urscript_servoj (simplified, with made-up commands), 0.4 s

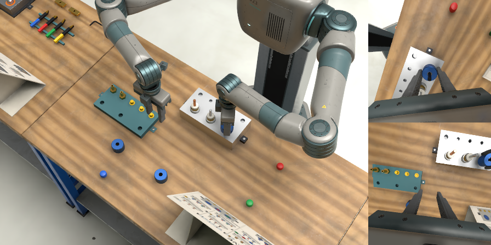R joints 90 33 -85 102 -89 95 -111, 602 -140 161, 0 0 -100, 0 100 0, 48. L joints 93 27 -101 126 -93 81 -138, 451 71 87, 0 0 -100, 84 54 0, 47. Torso joints 751. Base. Camera 1227 569 1701, -37 -34 -86, -62 78 -4
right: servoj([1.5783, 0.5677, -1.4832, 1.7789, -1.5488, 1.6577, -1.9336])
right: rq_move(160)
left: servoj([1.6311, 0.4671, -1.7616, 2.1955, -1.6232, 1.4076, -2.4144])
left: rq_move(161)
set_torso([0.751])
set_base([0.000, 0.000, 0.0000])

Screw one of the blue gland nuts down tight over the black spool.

right: servoj([1.5815, 0.5676, -1.4813, 1.7784, -1.5458, 1.6606, -1.9335])
left: servoj([1.6375, 0.4681, -1.7613, 2.1949, -1.6154, 1.4071, -2.3633])
left: rq_move(131)
set_torso([0.749])
set_base([0.000, 0.000, -0.0002])
